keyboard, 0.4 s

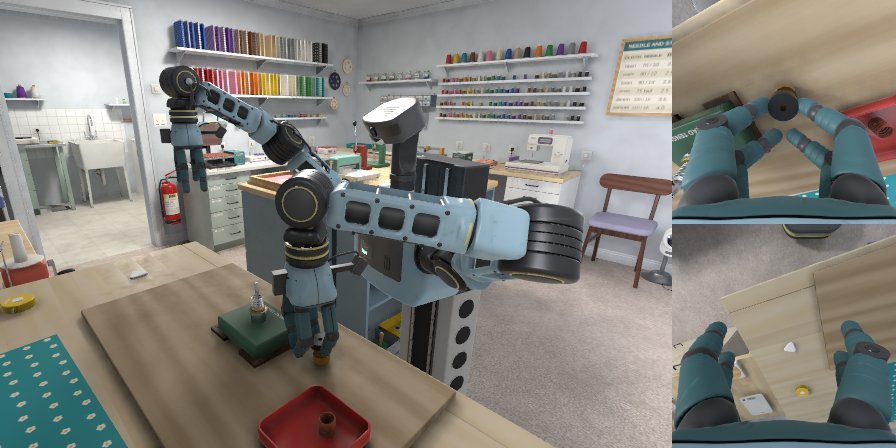R -343 175 864, 0 100 0, 46 0 -89, 112, tips 19 -66 131, 19 66 131, -19 66 131, -19 -66 131. L -38 334 462, 0 100 1, 39 0 -92, 24, tips 18 19 131, 19 -21 131, -19 -9 127, -19 10 127. Base. Camera 384, 0 31 95, 100 -1 0

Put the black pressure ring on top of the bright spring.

L> a52 r58 w32 x15 thumb 0 4 0 index 0 -6 2 middle 0 -6 2 ring 0 5 3
